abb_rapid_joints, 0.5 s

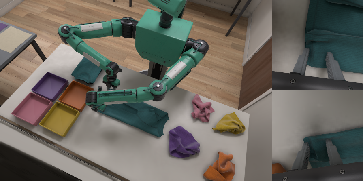R joints 95 54 -108 135 -113 76 85, 448 -211 17, 25 0 -97, 1 100 0, 34. L joints 85 -17 -93 45 97 -89 -118, 599 -210 18, -17 -1 -99, 0 100 -1, 36. Torso joints 508. Base. Camera 931 157 1049, -47 -17 -86, -40 91 4
T_ROB_R: MoveAbsJ [94.8,53.9,-108.5,135.0,-113.1,76.4,85.4], vmax, fine, tool0;
T_ROB_R: g_MoveTo 34.3;
T_ROB_L: MoveAbsJ [85.2,-17.3,-93.2,45.2,96.8,-89.4,-117.9], vmax, fine, tool0;
T_ROB_L: g_MoveTo 35.6;
Set_torso [507.6];
Set_base [0.0,0.0,0.0];

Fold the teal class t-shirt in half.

T_ROB_R: MoveAbsJ [94.3,52.1,-108.2,134.5,-113.1,76.8,86.7], vmax, fine, tool0;
T_ROB_R: g_MoveTo 22.0;
T_ROB_L: MoveAbsJ [85.1,-15.8,-93.2,47.2,96.7,-89.5,-117.5], vmax, fine, tool0;
T_ROB_L: g_MoveTo 23.3;
Set_base [-0.1,-0.1,0.0];
